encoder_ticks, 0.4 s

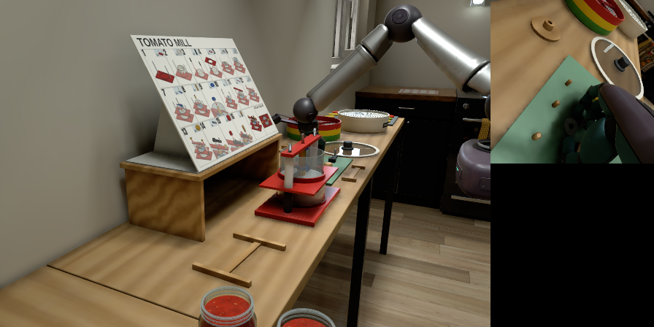R joints 20 57 26 84 -72 62 128, 603 -141 4, 0 0 -100, 8 -100 0, 20, tips 16 22 106, 17 71 107, 6 44 74, -10 40 66, -21 40 59. Torso joints 708. Base. Camera 195 1102 395, 44 -85 -29, -89 -46 0
2278,2695,2341,3005,1224,2757,3500,20,16,22,106,17,71,107,6,44,74,-10,40,66,-21,40,59,708,0,0,2048

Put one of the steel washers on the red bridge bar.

2278,2696,2341,3005,1224,2756,3500,13,17,27,106,18,67,108,6,44,74,-10,40,66,-21,40,59,708,0,0,2048
